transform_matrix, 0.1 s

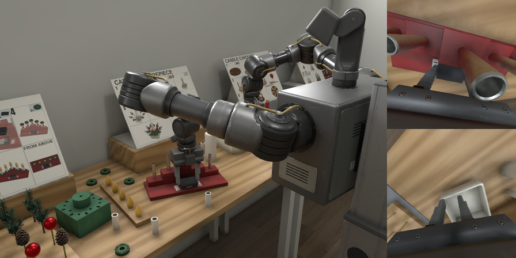R 558 -181 892, 0 1 -100, 28 96 0, 30. L 460 240 825, 0 0 -100, -30 -95 0, 64. Base. Camera -416 854 1432, 75 -55 -36, -60 -80 -2
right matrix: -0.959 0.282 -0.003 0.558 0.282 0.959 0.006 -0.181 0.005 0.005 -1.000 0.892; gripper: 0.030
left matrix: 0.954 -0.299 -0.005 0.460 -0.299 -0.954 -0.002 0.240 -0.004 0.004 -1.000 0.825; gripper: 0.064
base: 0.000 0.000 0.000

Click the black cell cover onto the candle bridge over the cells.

right matrix: -0.959 0.282 -0.003 0.559 0.282 0.959 0.006 -0.181 0.005 0.005 -1.000 0.891
left matrix: 0.954 -0.300 -0.002 0.459 -0.300 -0.954 -0.001 0.240 -0.001 0.001 -1.000 0.816; gripper: 0.054
